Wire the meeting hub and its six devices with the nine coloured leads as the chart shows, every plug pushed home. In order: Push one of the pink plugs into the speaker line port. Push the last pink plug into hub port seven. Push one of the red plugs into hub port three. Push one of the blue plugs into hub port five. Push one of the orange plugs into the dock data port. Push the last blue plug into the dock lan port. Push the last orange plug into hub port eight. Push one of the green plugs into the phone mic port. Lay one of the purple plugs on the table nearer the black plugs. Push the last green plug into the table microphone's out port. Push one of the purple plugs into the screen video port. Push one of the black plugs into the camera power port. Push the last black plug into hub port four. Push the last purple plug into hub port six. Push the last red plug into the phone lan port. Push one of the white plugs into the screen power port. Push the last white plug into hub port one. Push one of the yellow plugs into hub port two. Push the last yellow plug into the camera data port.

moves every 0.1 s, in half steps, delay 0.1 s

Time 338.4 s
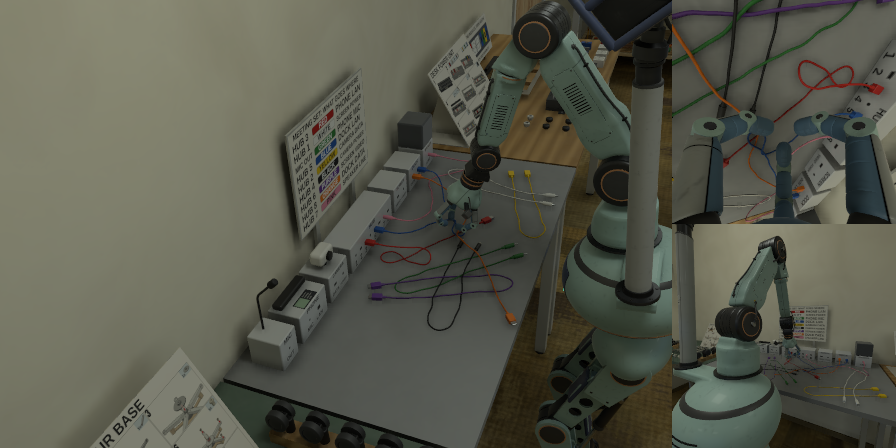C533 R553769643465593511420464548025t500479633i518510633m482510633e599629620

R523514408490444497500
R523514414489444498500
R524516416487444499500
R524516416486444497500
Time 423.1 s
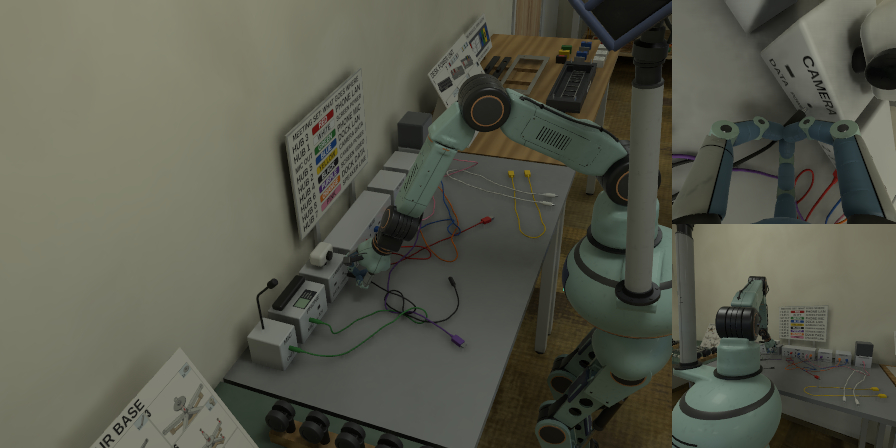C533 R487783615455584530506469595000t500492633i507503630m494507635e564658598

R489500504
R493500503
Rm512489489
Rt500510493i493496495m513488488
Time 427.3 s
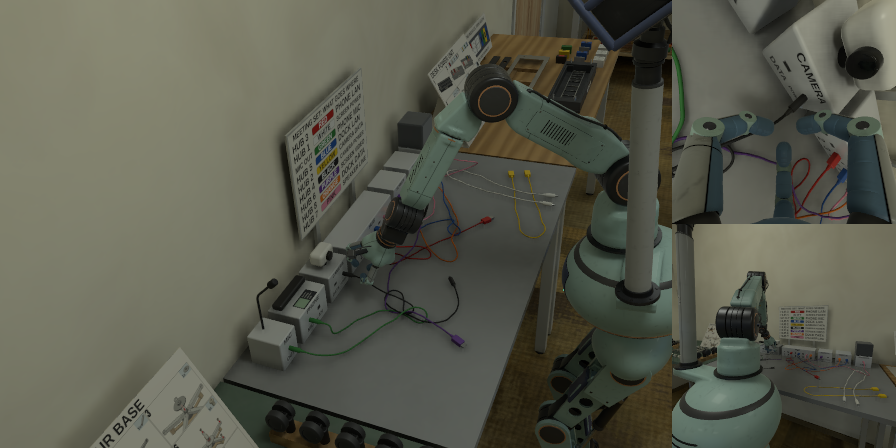C533 R494776613456585530508470595026t500479632i520511633m483510632e570649597

R606492482492534495500
R616500484492542496500
R618506486494544496500
R619512487497548497500
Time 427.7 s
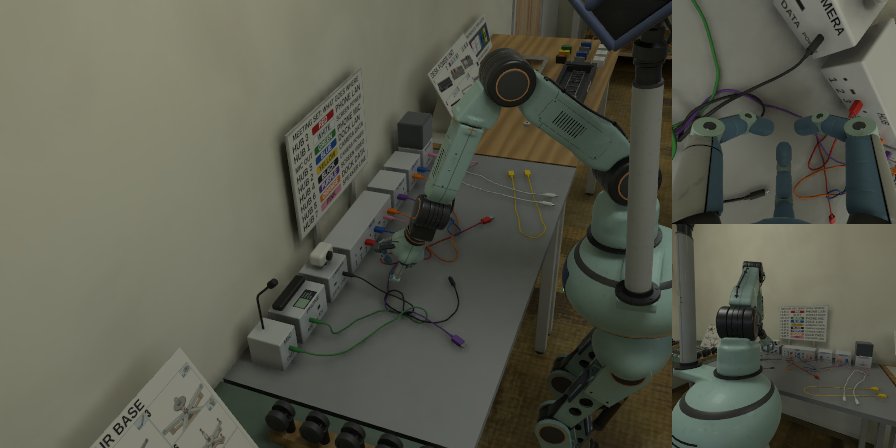C533 R517774609466587535531475592025t500479632i518510633m483510632e577641593

R614516491499548498500
R602522494502546499500
R587526497504542500500
R566530501505536502500
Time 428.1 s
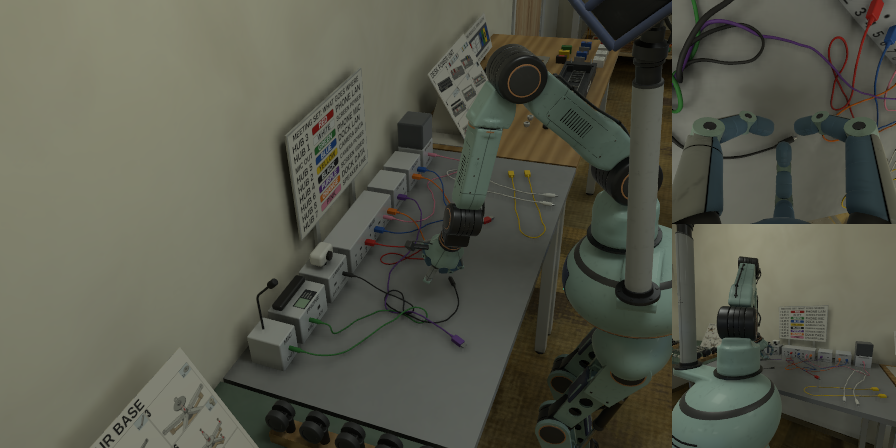C533 R541778607479588544560476576025t500479632i518510633m483510632e578641588

R550532503505532502500
R530532506504524500500
R512528508504516499500
R503520507502508499500
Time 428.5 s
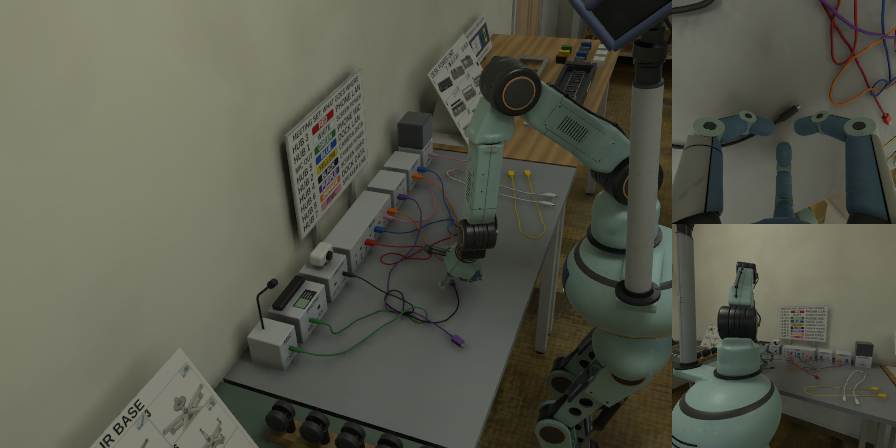C533 R550785609488586550575475561025t500479632i518510633m483510632e573647585

R500510504500504500500
R501504502
hold
R500500500
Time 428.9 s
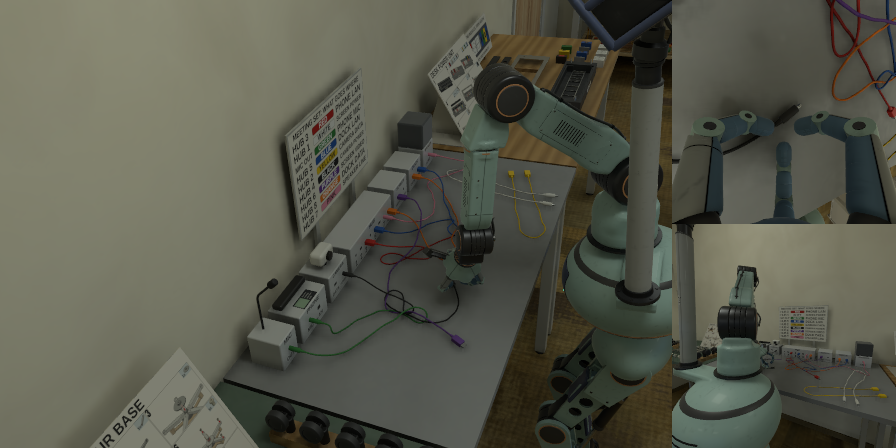C533 R550787609490586551577475559025t500479632i518510633m483510632e571648585

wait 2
R500504504
R498510507
R495514510499502498500
R496518512
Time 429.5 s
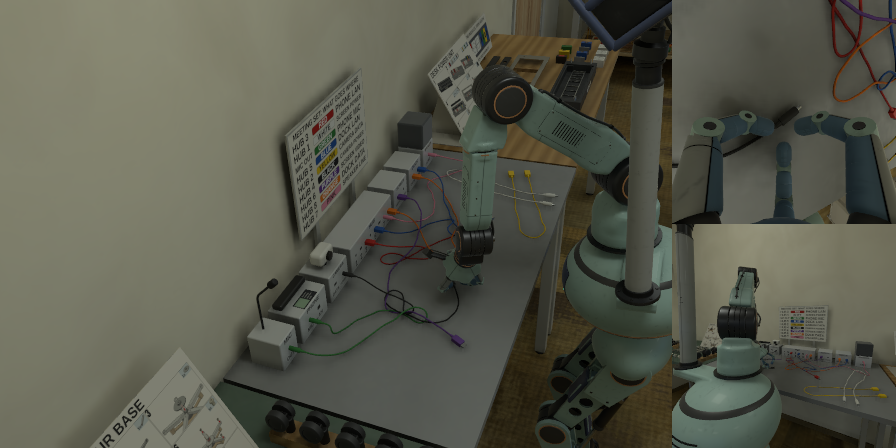C533 R550789611490586550577474559025t500479632i518510633m483510632e570649586

R498520511
R497518510
R498514505
R501514502500502500500t500505500i495497500m504498500
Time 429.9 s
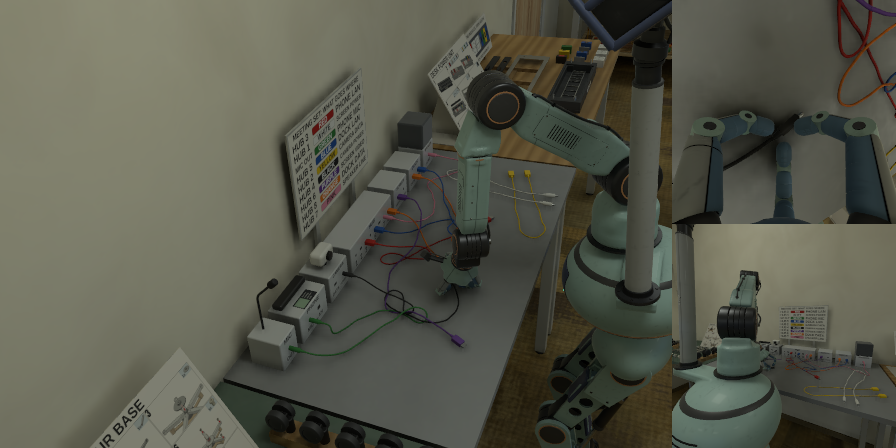C533 R549792613491586550577474558025t500480632i518510633m483510632e568653588

R500510500
R503512501502500499500t500504501i495497500
Rt500503501i495497500m504497501
Rt500503501i499500500
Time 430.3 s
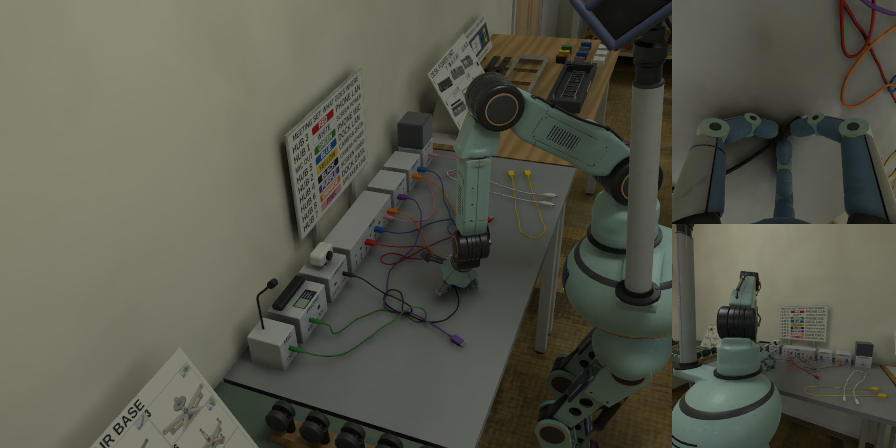C533 R549793613490586550578475558015t500485632i515508633m487508632e567653587

Rt500504500m504497500
R501512502t500504500m504497500
Rt500504500i499500500m500499500
Rt500504501i499501500
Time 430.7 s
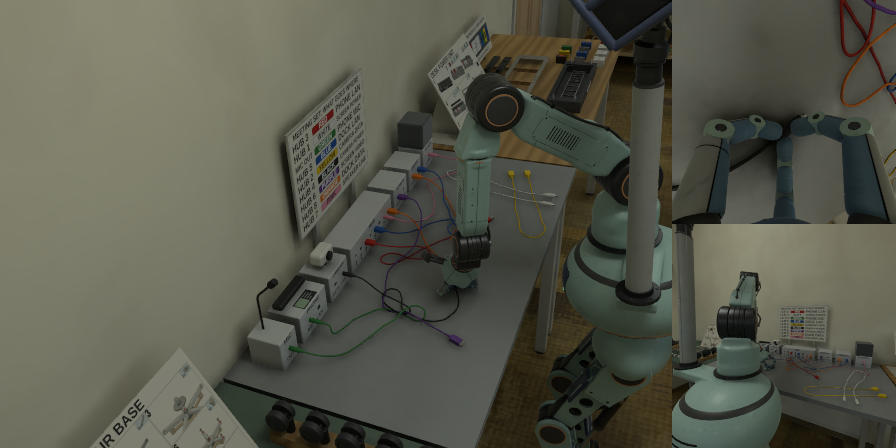C533 R549793612490586551578474558011t500490632i516508633m490507633e567654587

Rt500501499i496499498m503497498
R501506504t500501498i494497497m505495496
R501500504
R501494504i496498499
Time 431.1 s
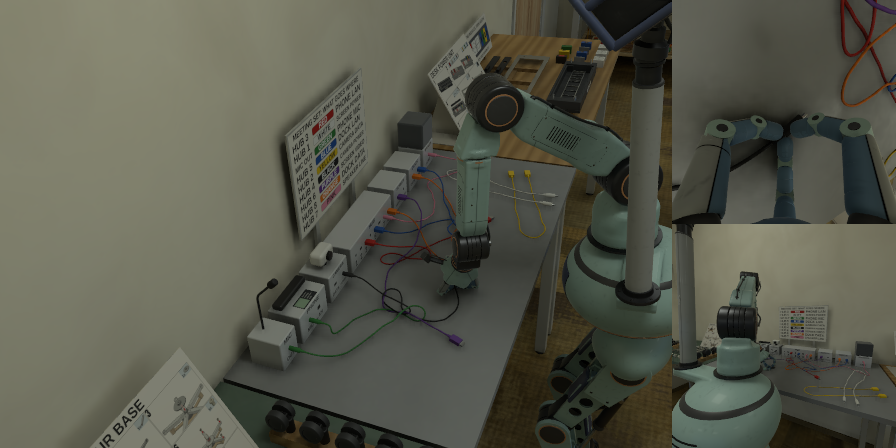C533 R549793613491586550577474558009t500489632i513507630m491507632e567653587

R501486502t500503498i499499500
R500480500t500504498i497499499
R499478498i497498498m506496496
R500478500t500505498i496498498
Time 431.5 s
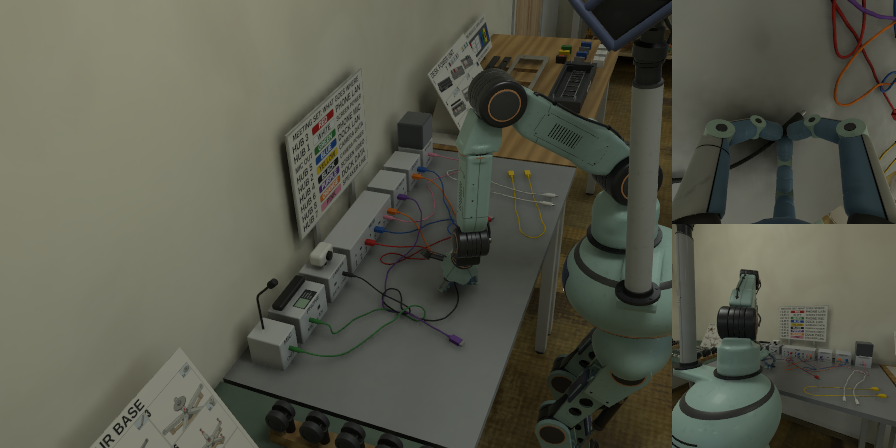C533 R549789613491586551577474558006t500490632i510506630m492506632e569650588

R500480500t500505497i496498498m508494495
R500484500t500506496i496498498m508494494
R500490500t500507496i496498498m509493493
R500496500t500506497i498499500m508493494
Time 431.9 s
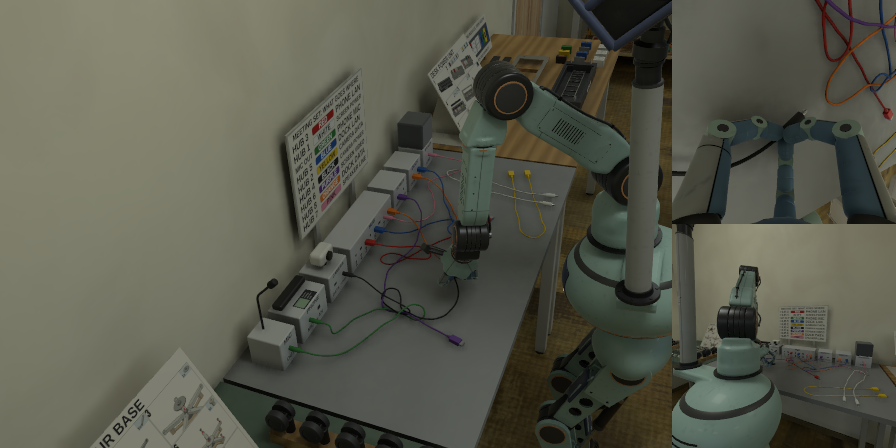C533 R549786613491586551577474558002t500491632i507504628m493507632e572647588

R500498500t500507496i497498499m509492493
Rm510492492
Rt500508495i496498498
hold
R500498500
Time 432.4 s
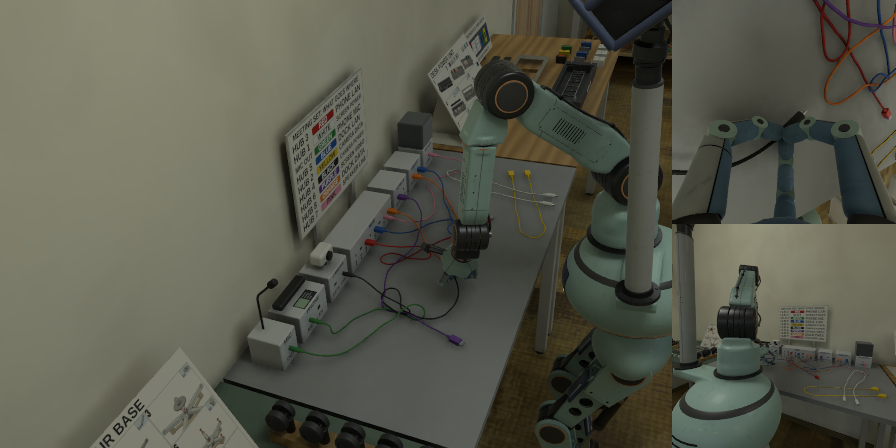C533 R549785613491586551577474558002t500491633i506504629m493507633e572647588

R500492500
R500484500499498503500
R499474503498494507500
R496468508499488509500
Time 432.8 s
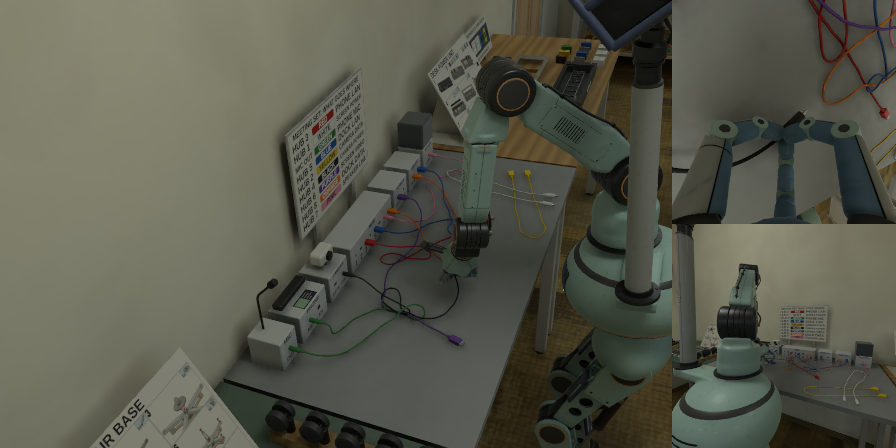C533 R549783613489586550577475559002t500492633i506504629m493507633e575644589

R493466515497482510500
R486470520496480512500
R481474529494478513500
R475478535492478514500
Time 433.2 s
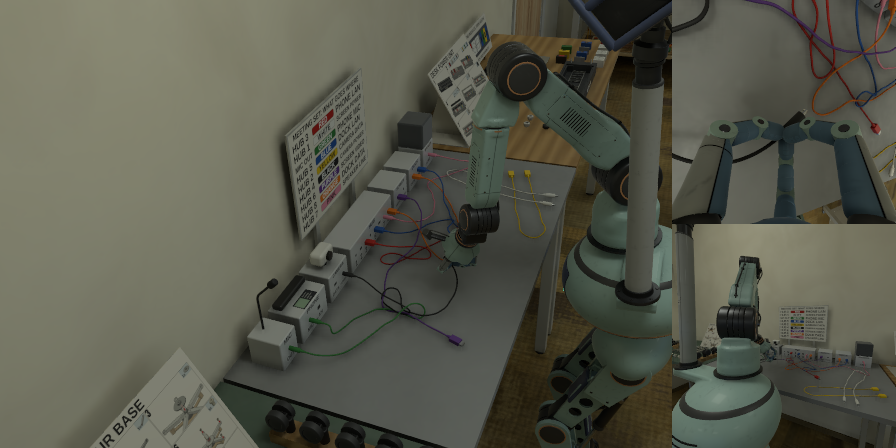C533 R546776616475585546570483569002t500492633i506504629m493507633e581637594

R471484543490478514500
R468488546490478514500
R466494547492478514500t500509494i495497496m512490490
R461496551492478512500t500508495i496497498m510491492
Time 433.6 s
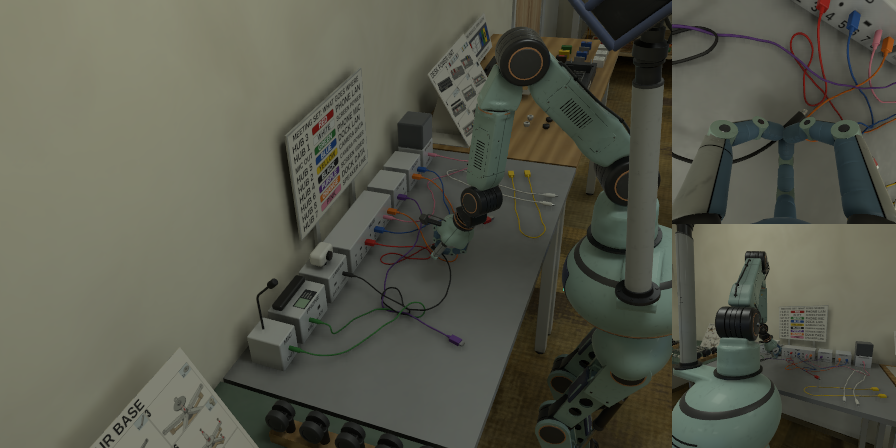C533 R540773626460585535559494580001t500492633i506504629m493507633e584635605

R459500551491478510500t500508494i495497497m511491491
R459504551493478509500t500509493i494496495m513490489
R459508551494476507500t500509494i495497496m511490490
R456510553498474505500
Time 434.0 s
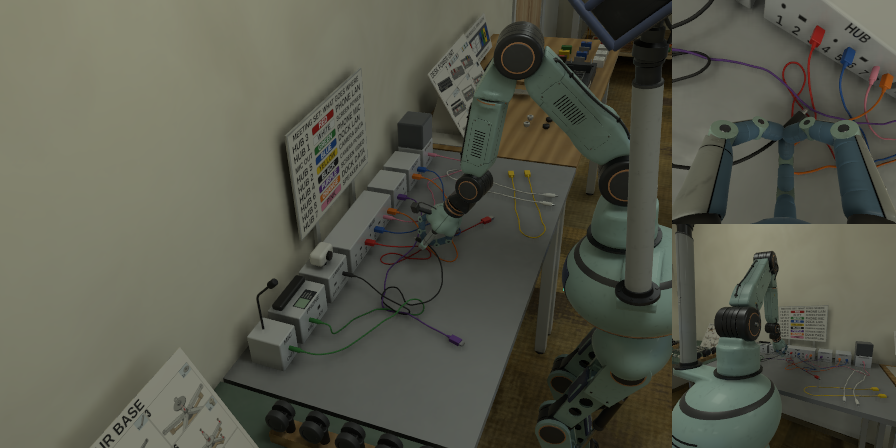C533 R531773637450583523546503589001t500492633i506504629m493507634e585638617

R454514554499472503500t500510493i494496495m513490489
R455518551500470500500t500511492i492496494m514489487
R459520545504470499500i492495494
R460522541506472498500t500510493i494496496m513489489
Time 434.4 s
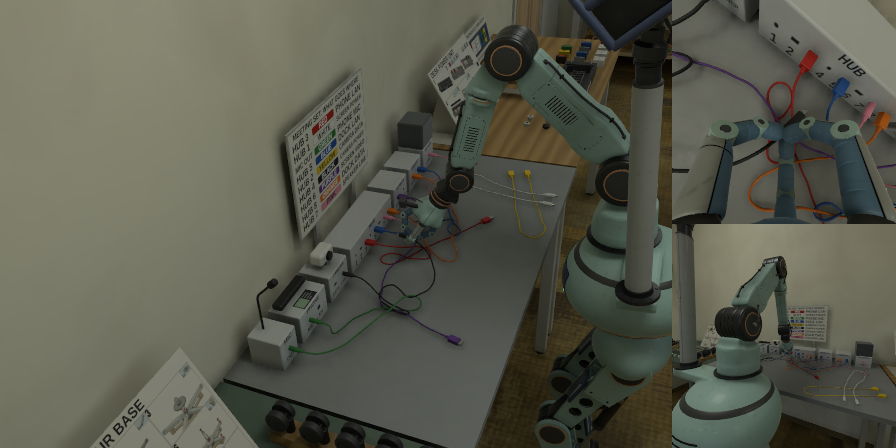C533 R521776648446583512526503596001t500492633i506504629m493507634e582644627

R461522534506476500500t500508494i495497497m511490491
R464522529506480500500
R469518520504486500500
R474516516503492501500t500509494
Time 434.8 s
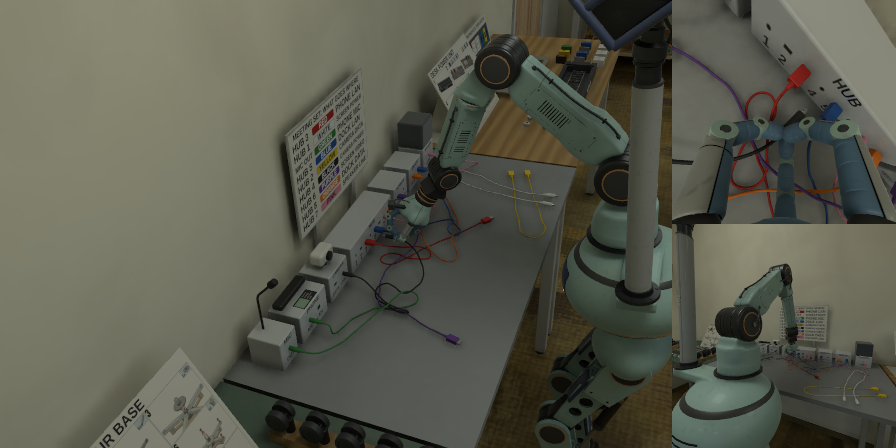C533 R513781655445583506510499600001t500492633i506504630m493507634e579651632

R483510511503496501500
R491504505
hold
hold
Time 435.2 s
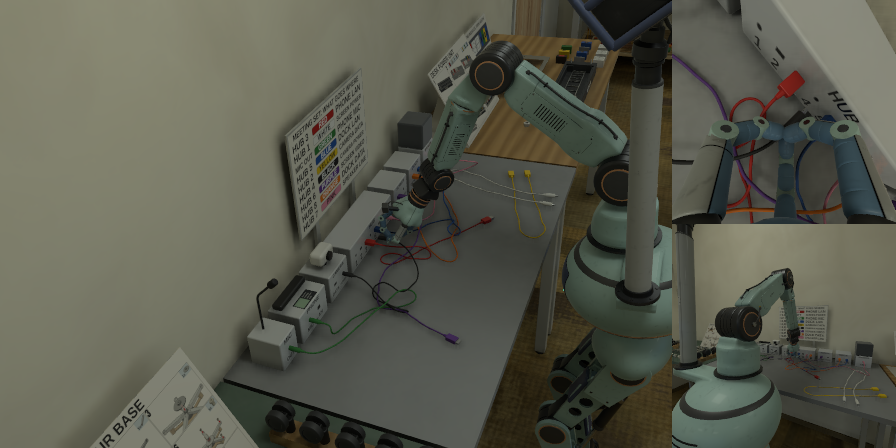C533 R509783657445583506507497600001t500492634i506504630m493507634e577653633

hold
hold
hold
R498500501503498501500
R494500502507498502500
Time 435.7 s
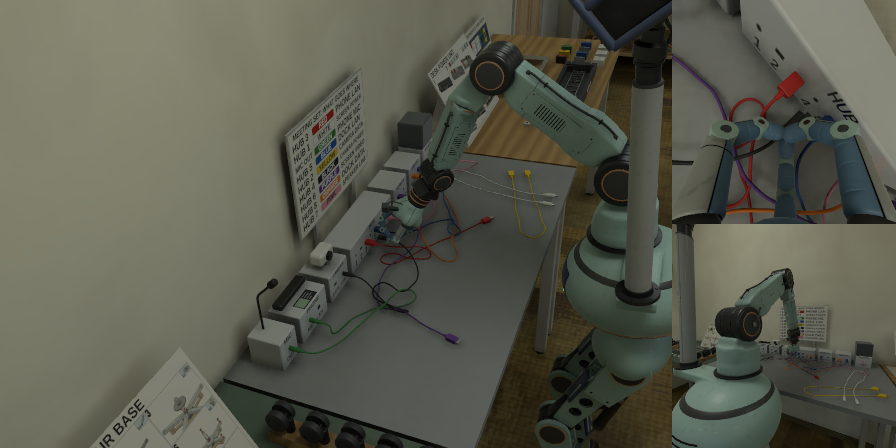C533 R509783657444583506507497600001t500492634i506504630m493507634e577653633

R493498503511496500500
R491498504515496501500
R491498504513496501500
R493500503509496501500
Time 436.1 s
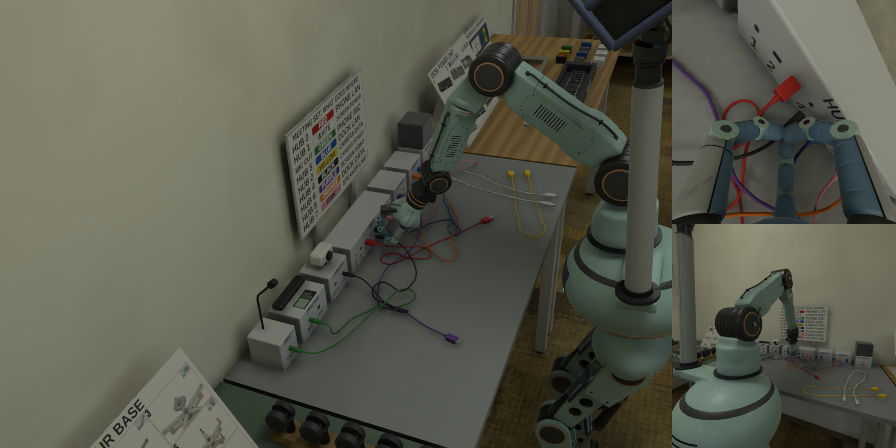C533 R508782657443581512504488599001t500492634i506504630m493507634e576653631

R494500502
R494500502502500499500
R491500505
R489500506
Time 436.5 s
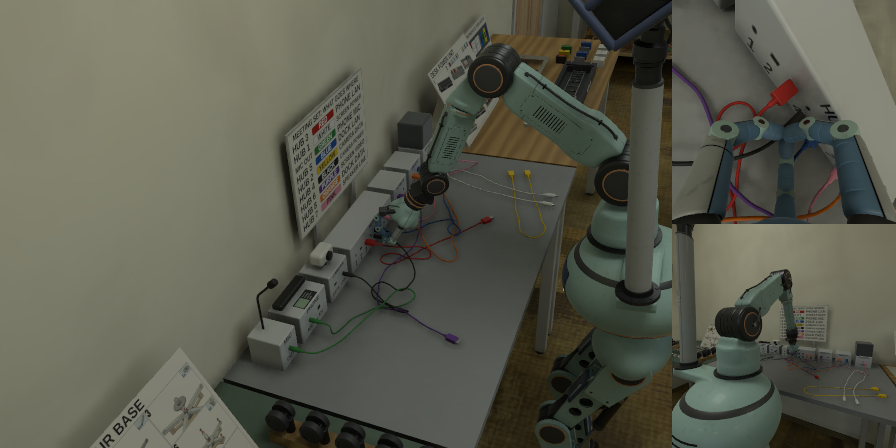C533 R506782658443581514503485599001t500492634i506504630m493507634e576654631

R493500505
Rm512490489
Rt500510492i493496494m513489488
Rt500511492i492495494m515488487
R496500501t500512491i491495493m515488486
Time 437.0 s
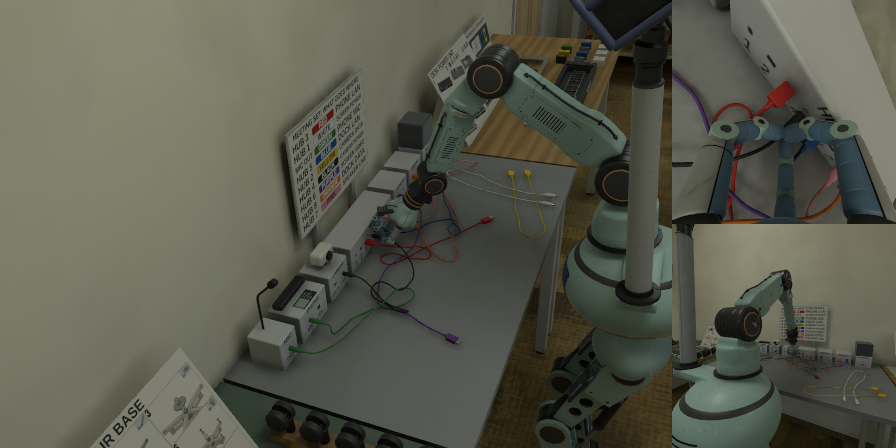C533 R505782658444581514503486599001t500492634i506504630m493507634e575654631

R493500503
R489500504
R487498505
R485498506
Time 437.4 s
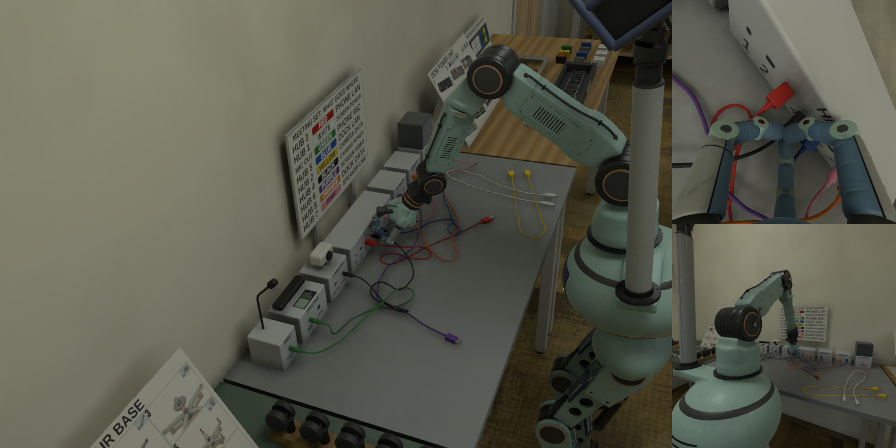C533 R505783659444582514503486599000t500492634i506503630m493507634e575655631

R483500506
R483500506
R483500506
R481498507
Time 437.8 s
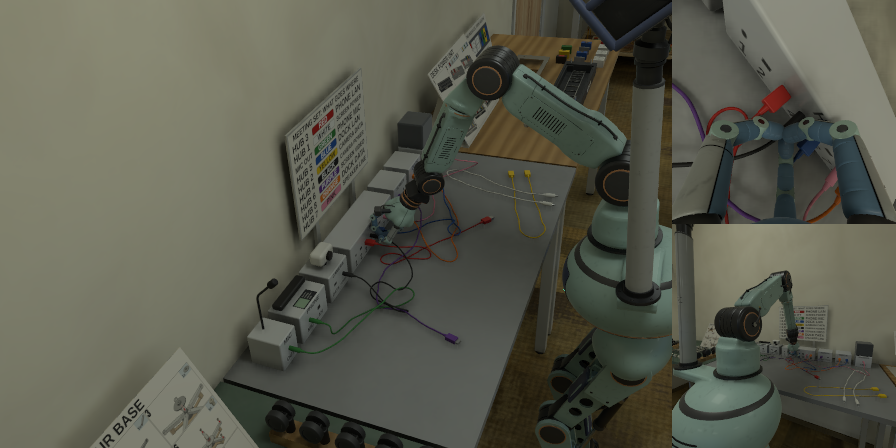C533 R504782659444582514503486599000t500492634i506503630m493507634e575655631

R478500508
R498502501
hold
hold
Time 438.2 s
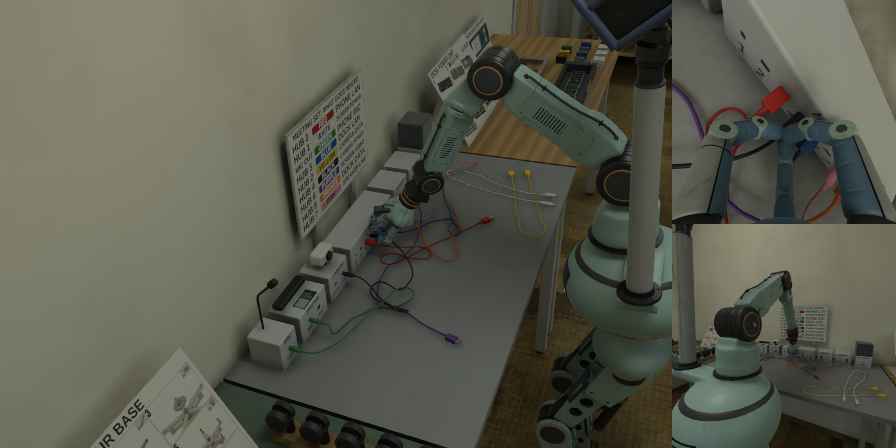C533 R504782659444581514504485599000t500492634i506503630m493507634e575655631

hold
hold
hold
R497500499
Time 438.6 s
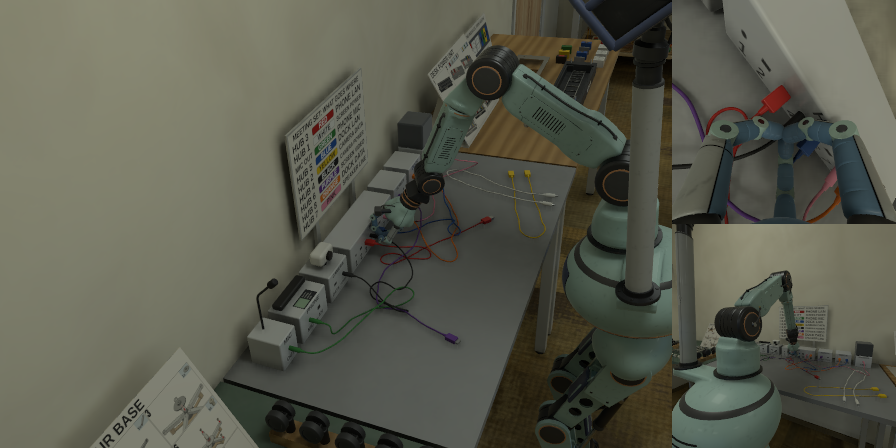C533 R504782659444581514503485599000t500492634i506503630m493507634e575655631

R501500497
hold
hold
hold
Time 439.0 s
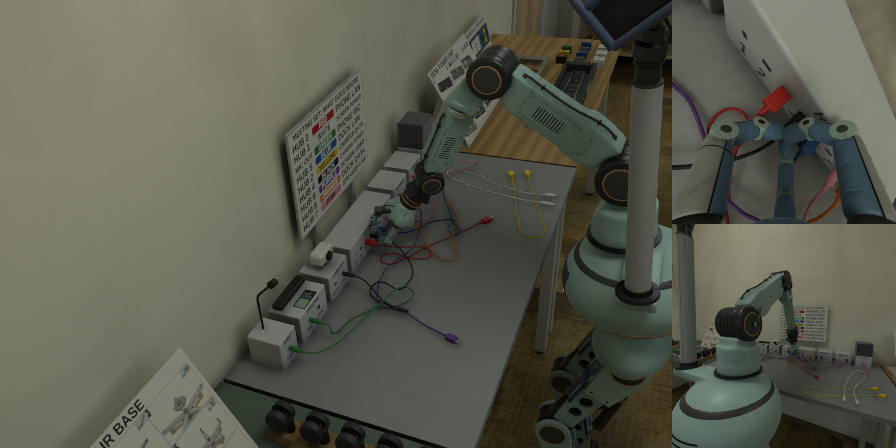C533 R504782659443581514503485599000t500492634i506504630m493507634e575655631

hold
Rt500510492i493496494m514489488
Rt500503495i499499498m506494493
Rt500495498i505503501m496499497
Rt500492500i508504503m493501499
Rt500492500m492501499
Rt500493501i506504503m493502501
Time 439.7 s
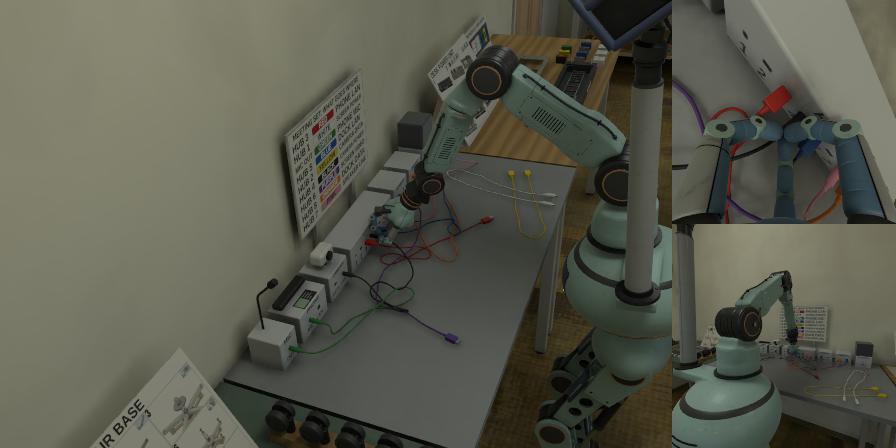C533 R504782659443581514503485599009t500487632i510506631m490507632e575655631

Rm494502500
Ri501501501m496502501
R502496499t500493500i505503500m492504500
R508488499t500493500i506504500m493504501
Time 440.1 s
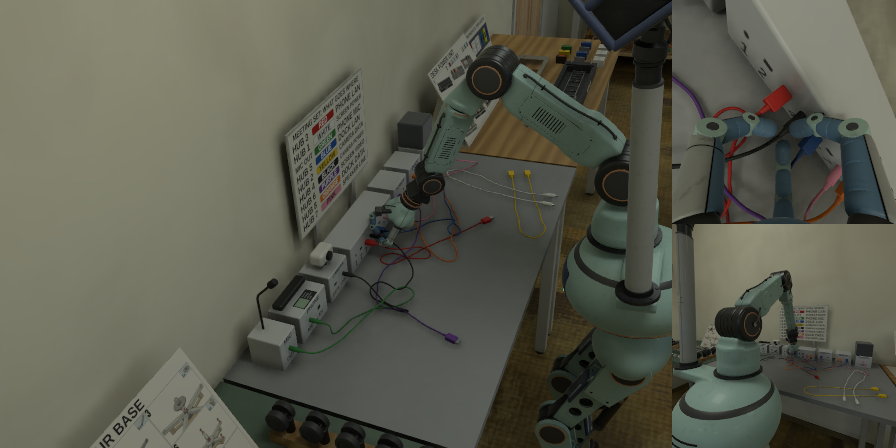C533 R504782659443581514503485599018t500482632i514508633m484508632e575655631

R518480491t500495500i506504500m494504501
R528472479501498497500t500501500i502502500
R533472462504488492500t500503500i500499500m501501500
R536478448511478485500t500503500i499499500m503499500
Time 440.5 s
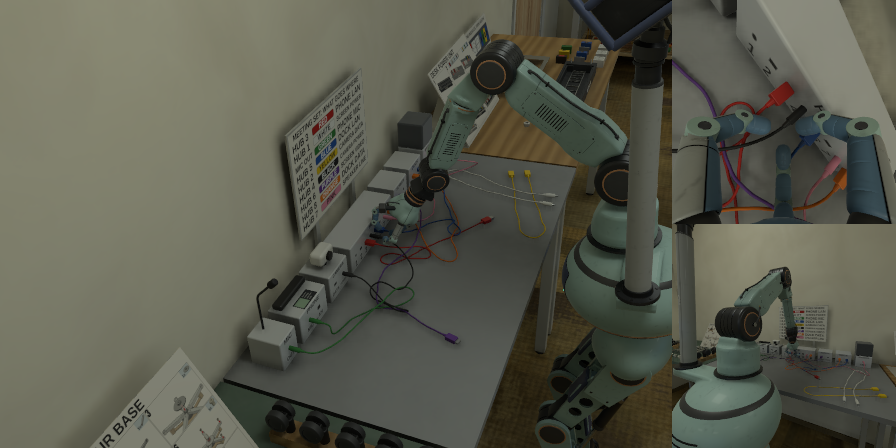C533 R509778656444582514502485599031t500477632i519512633m478512633e579648628

R533484439518466478500i499499500m504498500
R527488434521458477500
R523492436521452477500
R521496441521448477500
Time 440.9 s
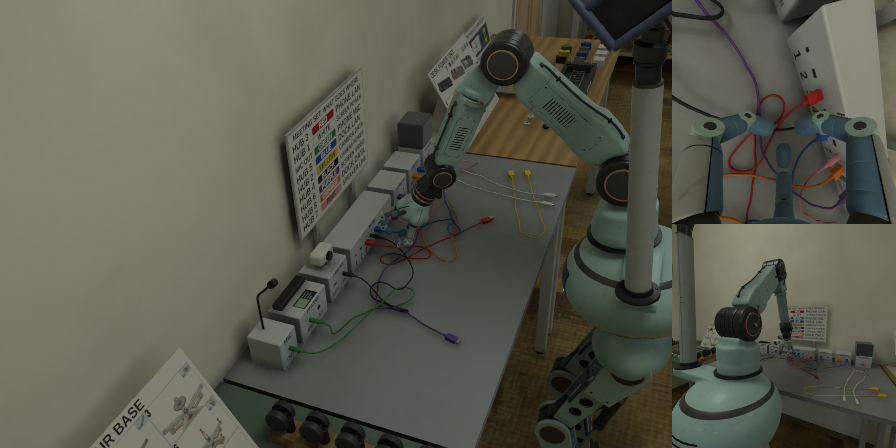C533 R515774642453588512473473592026t500479632i518510632m482510633e581642620

R516500447520448480500
R515500448520448480500
R515502449518450480500
R515502449516450481500
